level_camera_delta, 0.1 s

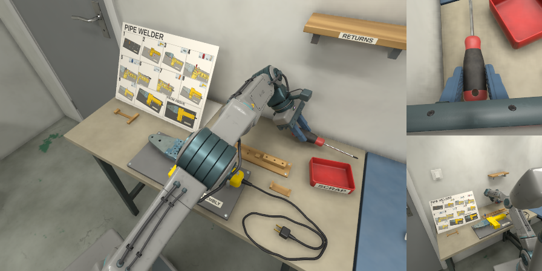R 314 533 482, 63 72 -30, -55 14 -82, 31. Camera 567, -2 74 67, 100 3 0

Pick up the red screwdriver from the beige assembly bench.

R485475476500501500469
